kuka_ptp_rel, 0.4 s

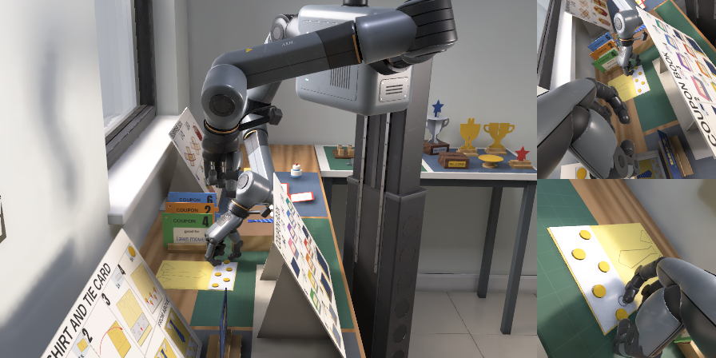R joints 1 40 -69 100 -21 -59 94, 353 -131 3, -8 1 -100, 98 -16 -8, 10, tips 18 28 108, 26 65 109, 6 44 74, -13 40 67. L joints 85 69 -90 99 124 -67 -76, 540 205 333, 8 19 -98, 37 91 21, 10, tips 17 -28 107, 26 -65 109, 6 -44 74, -13 -40 67. Torso joints 830. Base. Camera 1070 1074 717, -55 -77 -32, -82 58 1

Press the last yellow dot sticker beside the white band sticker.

R: PTP_REL {A1 0.54, A2 -0.06, A3 0.43, A4 0.47, A5 0.98, A6 -0.47, A7 -0.89}
R: GRIP(10.3)
L: PTP_REL {A1 0.00, A2 0.05, A3 0.00, A4 0.07, A5 -0.01, A6 0.02, A7 0.01}
L: GRIP(10.7)
